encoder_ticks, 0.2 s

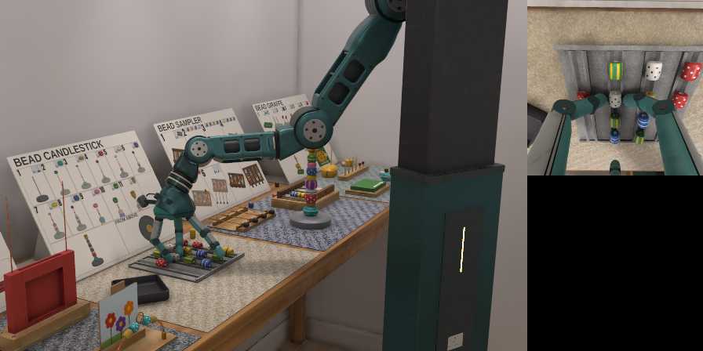R joints -65 26 60 22 -53 149, 250 462 24, -6 -3 -100, -1 -100 3, 91, tips 0 -24 153, 20 11 152, -100 58 134. Torso joints 769. Base. Camera -1124 1095 560, 82 -52 -23, -53 -85 1
1305,2341,2734,2295,1442,3744,91,0,-24,153,20,11,152,-100,58,134,769,0,0,2048

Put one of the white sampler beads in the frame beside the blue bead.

1305,2340,2735,2295,1442,3744,88,0,-18,153,17,9,153,-100,58,133,769,0,0,2048
